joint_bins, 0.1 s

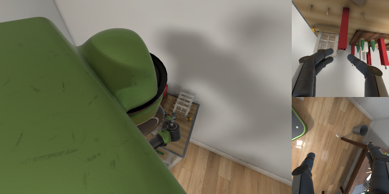R joints 21 -21 111 0 -105 0, 339 -317 110, 40 -15 -90, 85 -31 43, 126, tips 0 -75 146, 12 74 147, -12 74 147. L joints 8 -27 113 -59 -81 -28, 365 413 187, 58 50 -64, -68 73 -4, 34, tips 0 26 145, 12 -25 147, -12 -25 146. Torso joints 842. Base. Head 68 55. Camera 59 67 998, 22 54 -81, 93 -38 0

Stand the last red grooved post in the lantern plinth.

128 128 128 128 128 128 255 128 128 128 128 128 128 128 128 128 129 128 126 127 131 127 69 128 128 128 128 128 128 128 128 128 128 128 128 128 128 128
